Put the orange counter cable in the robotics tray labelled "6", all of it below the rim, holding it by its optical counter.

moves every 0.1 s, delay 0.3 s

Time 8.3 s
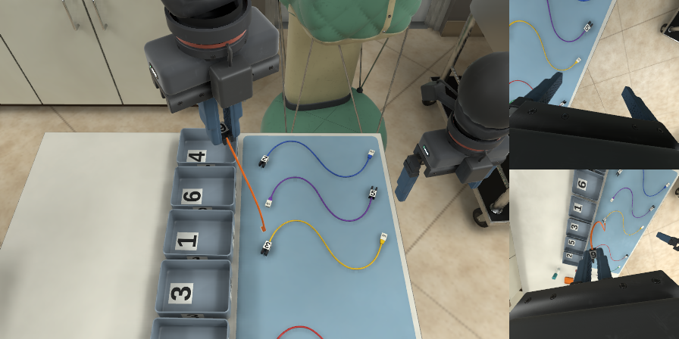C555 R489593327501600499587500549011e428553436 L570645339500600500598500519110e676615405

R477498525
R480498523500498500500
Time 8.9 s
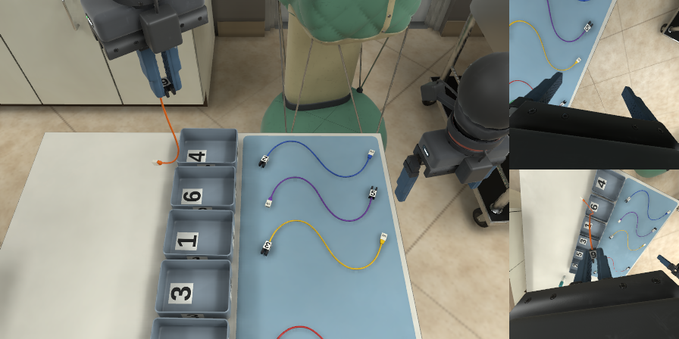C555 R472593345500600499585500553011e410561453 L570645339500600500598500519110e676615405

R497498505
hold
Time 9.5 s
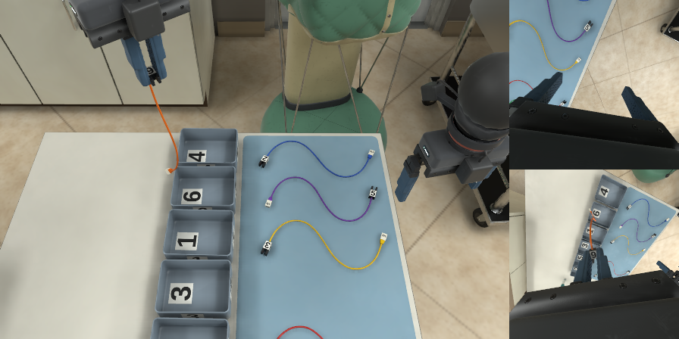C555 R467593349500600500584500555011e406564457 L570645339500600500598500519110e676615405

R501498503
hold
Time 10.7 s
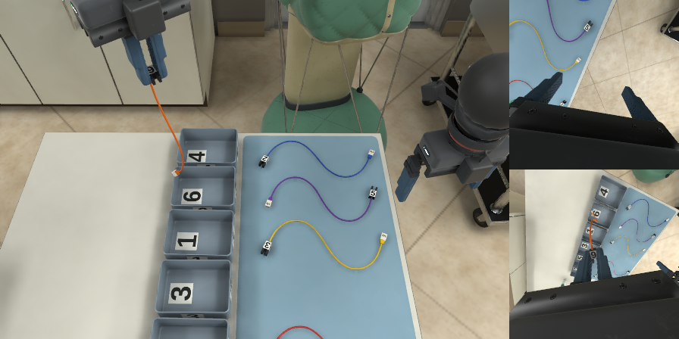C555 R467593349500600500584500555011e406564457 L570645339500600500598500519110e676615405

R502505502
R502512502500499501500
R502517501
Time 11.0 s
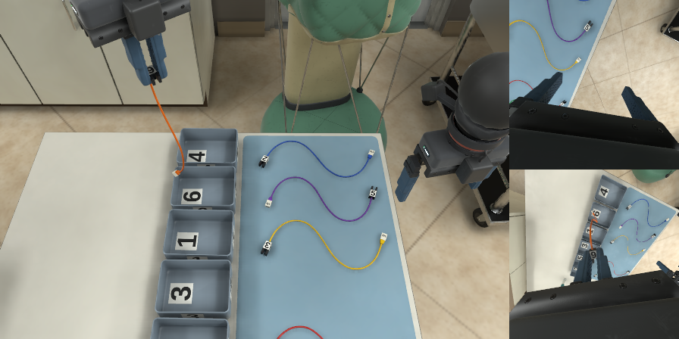C555 R467593349500600500584500555011e406564457 L570645339500600500598500519110e676615405

R503519501
R503520502e498511492
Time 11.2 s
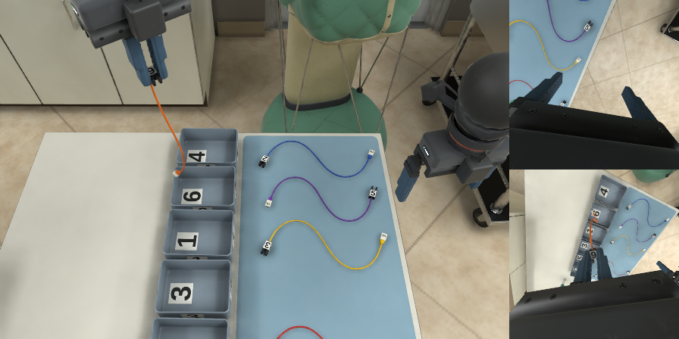C555 R468593349500600500584500555011e406565457 L570645339500600500598500519110e676615405

R502520502
R502520501
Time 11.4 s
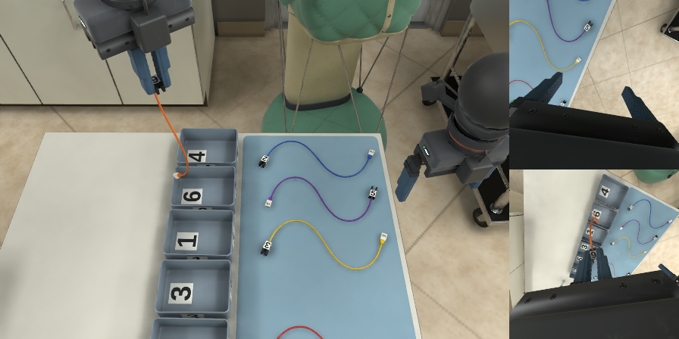C555 R468598349499600500583500555011e405566457 L570645339500600500598500519110e676615405

R503519501
R505518498499499500500
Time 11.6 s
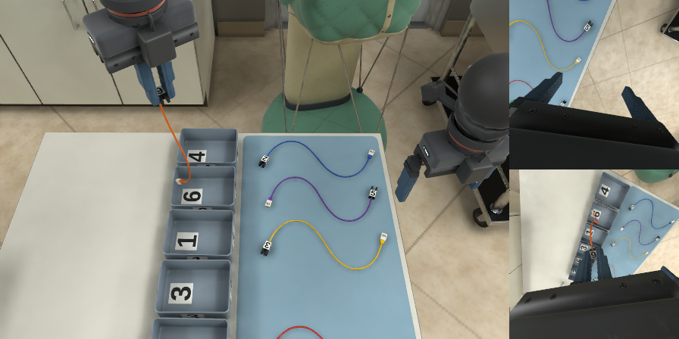C555 R469603349499600500583500555011e404568456 L570645339500600500598500519110e676615405

R507517496499497500500
R508517495500496500500
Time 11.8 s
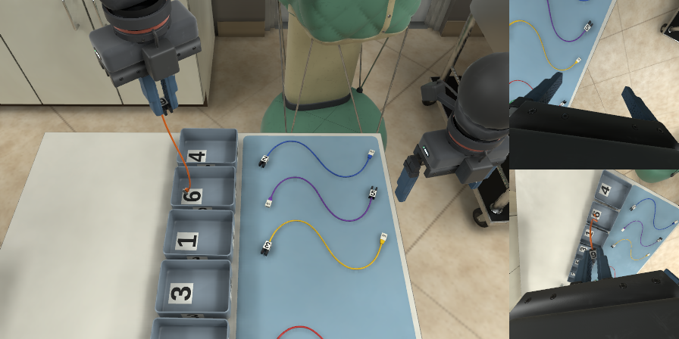C555 R469608349500600500583500555011e403570456 L570645339500600500598500519110e676615405

R508517495500497500500
R507517496500497500500
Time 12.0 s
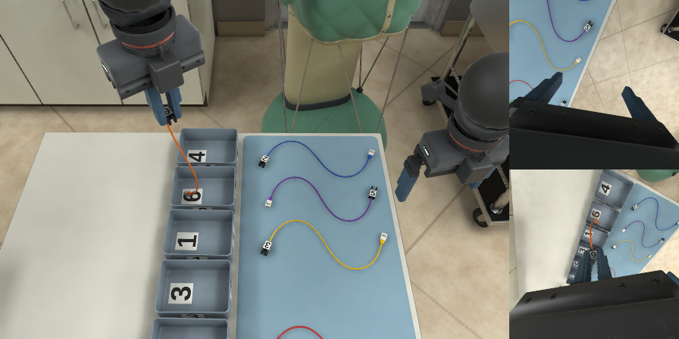C555 R470612348500600500583501556011e403572455 L570645339500600500598500519110e676615405

R505516498500496500500
R503516500500496500500
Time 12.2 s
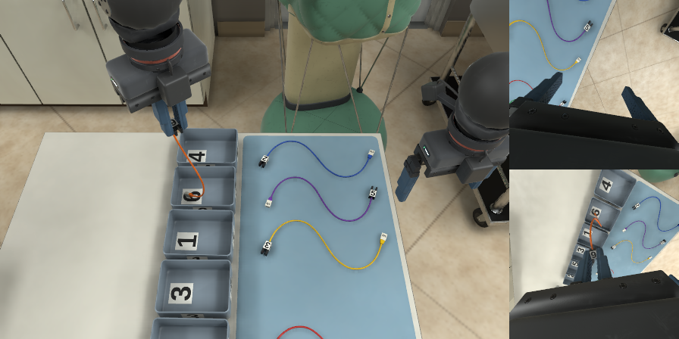C555 R471617347499600500581501558011e403572454 L571645339500600500598500519110e676615405

R502517502499496500500
R500518504499495500500
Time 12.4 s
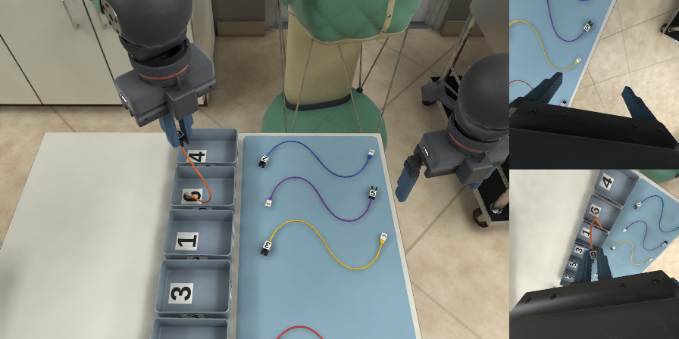C555 R473621345499600500580501560011e404572452 L570646339500600500598500519110e676615405

R497517506500495500500e496514495
R495517508500495500500
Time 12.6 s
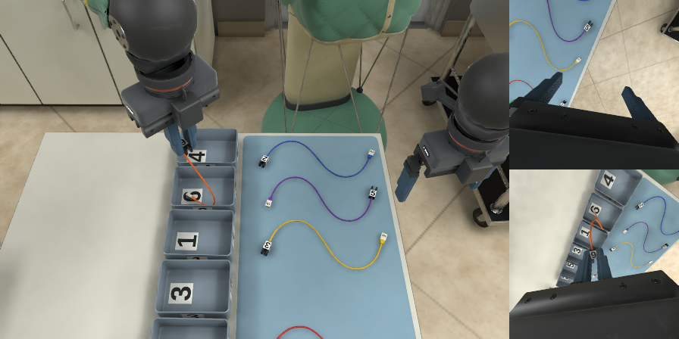C555 R473625345499600500578500563011e404573452 L570645339500600500598500519110e676615405

R495517509500495500500
R495516510500494500500
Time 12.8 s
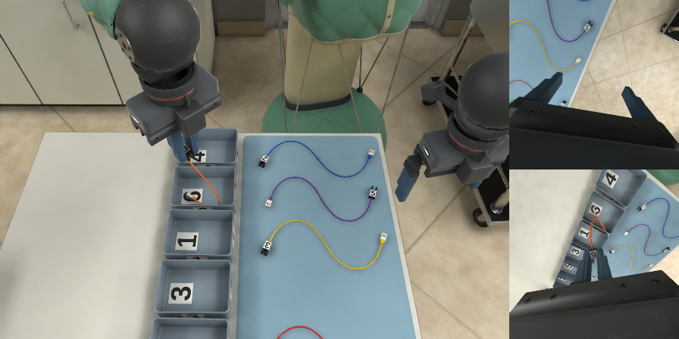C555 R473629346499600499576501566011e403575452 L570645339500600500598500519110e676615405

R495516510500493500500
R496517510500493500500
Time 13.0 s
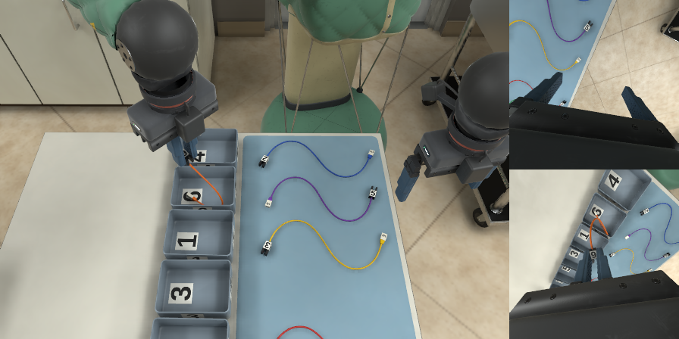C555 R472634347499600499573501568011e401579452 L570645339500600500598500519110e676615405

R497517508500492500500
R499517506500491500500
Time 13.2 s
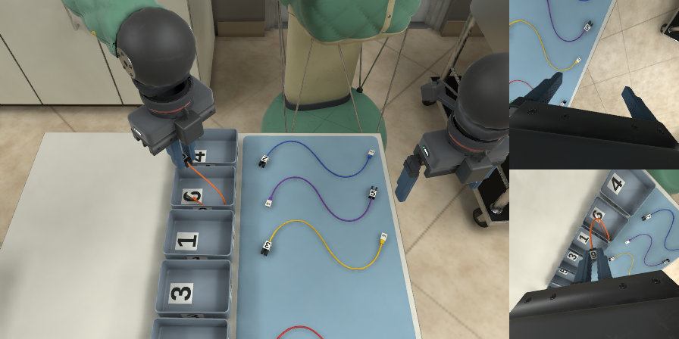C555 R471638349500600499570501572011e399582454 L570645339500600500598500519110e676615405

R502516504500491500500
R504517503500490500500
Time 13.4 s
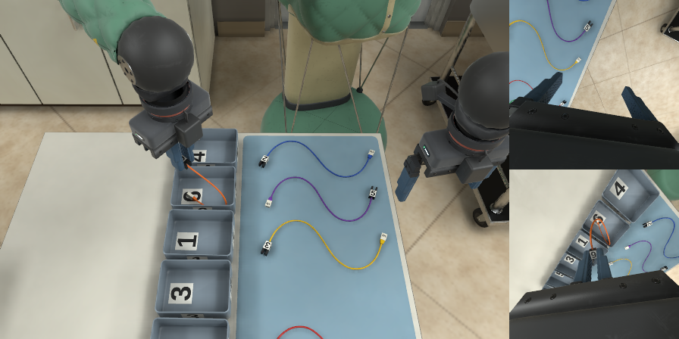C555 R469642351500600499566501575011e397585455 L570645339500600500598500519110e676615405

R505518503500489500500
R506517502500488500500
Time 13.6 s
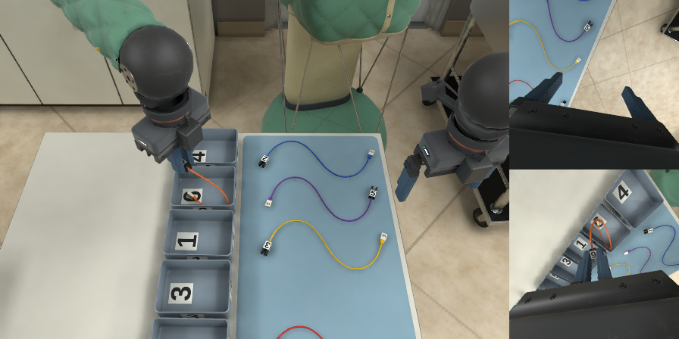C555 R469646352500600499560501580011e396588456 L570645339500600500598500519110e676615405

R507517502500487500500
R508517502500486500500
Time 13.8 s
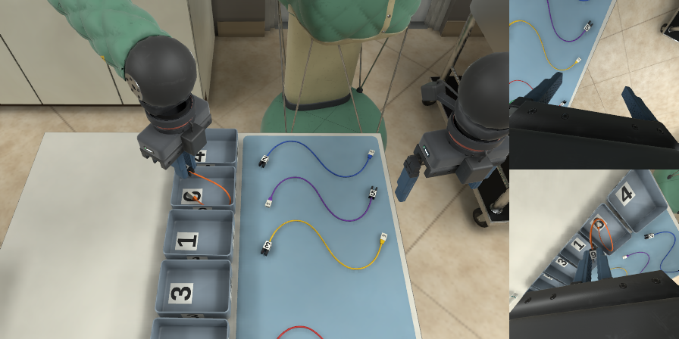C555 R470650352500600500554500584011e395589455 L570645339500600500598500519110e676615405

R508516503499485500500
R508516505499484500500e502506491
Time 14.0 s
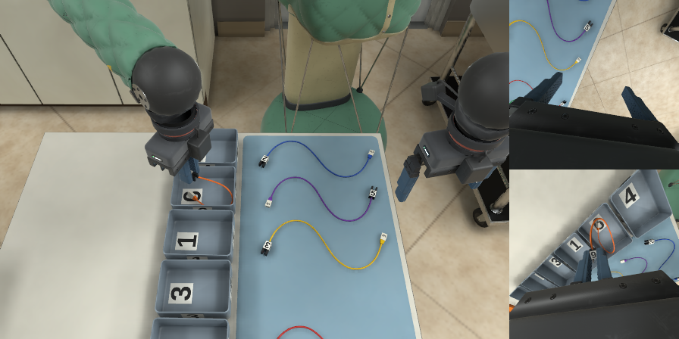C555 R471654352500600500546500589011e396590454 L570645339500600500598500519110e676615405

R507517507500484500500e502507491
R506518508500483500500
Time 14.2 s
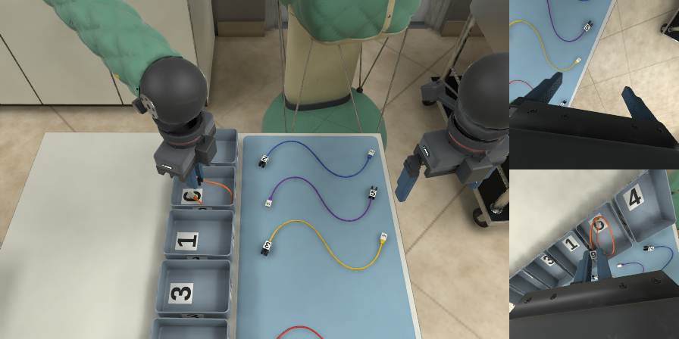C555 R472659352500600500536500593011e396590453 L570645339500600500598500519110e676615405

R505516509500482500500
R505516511500482500500
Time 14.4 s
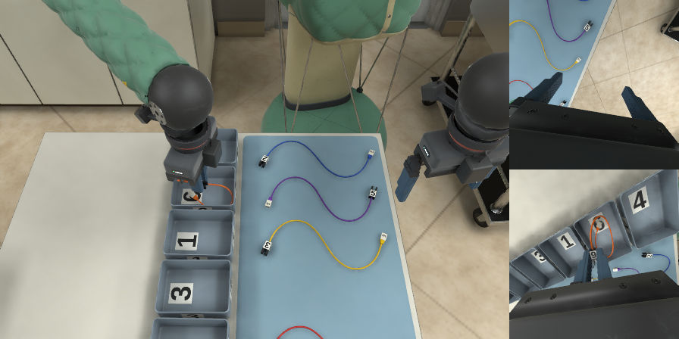C555 R474663353500600499525501597011e396592452 L570645339500600500598500519110e676615405

R505516512500482500500
R504517512500481500500
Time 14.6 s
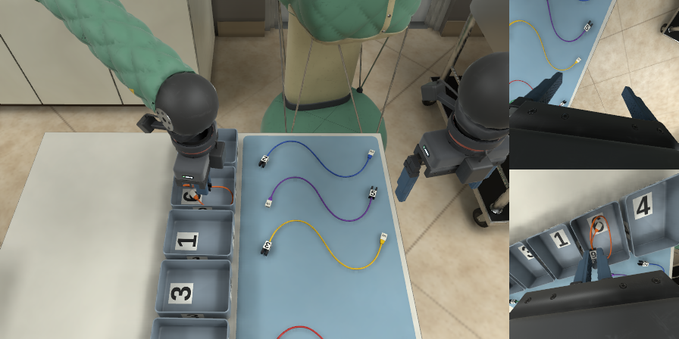C555 R475667355500600499512501599011e395594452 L570646339500600500598500519110e676615405

R504517512500482500500
R503513508500489500500
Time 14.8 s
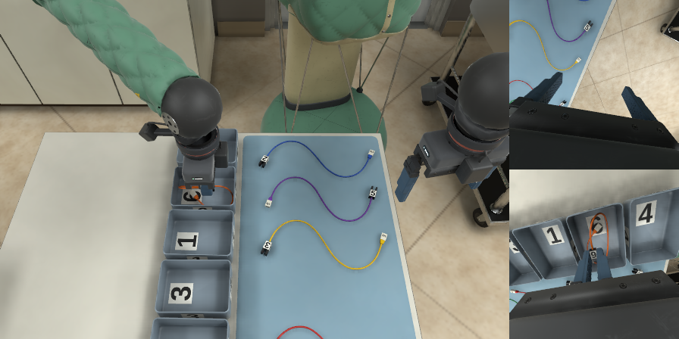C555 R476671357500600499497501600011e395595452 L570645339500600500598500519110e676615405

R501509503
R501504501
